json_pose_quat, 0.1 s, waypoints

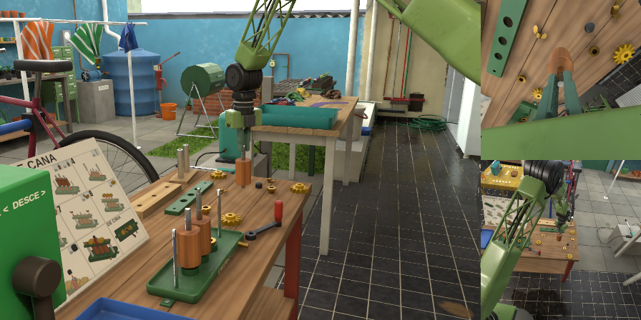R 840 -274 155, 0 0 -100, -52 -86 0, 11. Base. Camera 252 892 524, 44 -85 -29, -89 -46 0
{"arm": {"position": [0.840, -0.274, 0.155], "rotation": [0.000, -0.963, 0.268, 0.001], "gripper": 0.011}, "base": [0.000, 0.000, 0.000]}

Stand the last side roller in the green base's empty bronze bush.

{"arm": {"position": [0.836, -0.262, 0.174], "rotation": [0.000, -0.963, 0.270, 0.000], "gripper": 0.000}, "base": [0.000, 0.001, 0.000]}
